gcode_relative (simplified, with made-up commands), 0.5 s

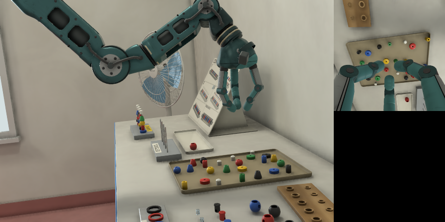R 586 -127 983, 0 0 -100, -72 70 1, 22, tips 0 -19 152, 16 9 152, -17 10 152. Base. Camera 182 -1030 1163, 23 96 -18, 96 -25 -9

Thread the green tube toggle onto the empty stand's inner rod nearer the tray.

G91 G1 X0.0 Y-0.1 Z-45.1 A0.0 B0.0 C0.0 S21.9
